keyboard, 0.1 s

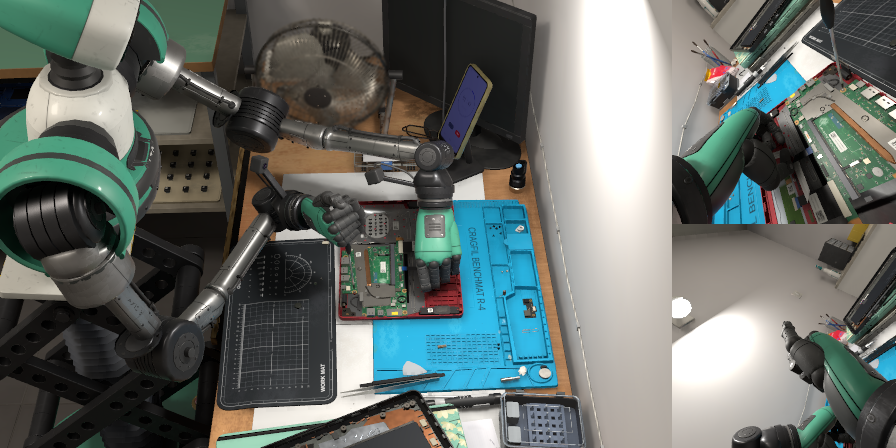R 3 1025 1164, 93 -36 6, 1 -15 -99, 0, tips 54 100 77, 23 46 56, 5 45 53, -12 42 46, -29 41 43. L 86 1236 1175, 0 100 1, 3 -1 100, 1, tips 18 -35 106, 18 -59 107, 7 -44 74, -10 -40 65, -21 -39 59. Base. Camera 1246, -4 68 73, 100 6 0

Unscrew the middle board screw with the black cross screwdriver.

R> s1 e2 L> z2
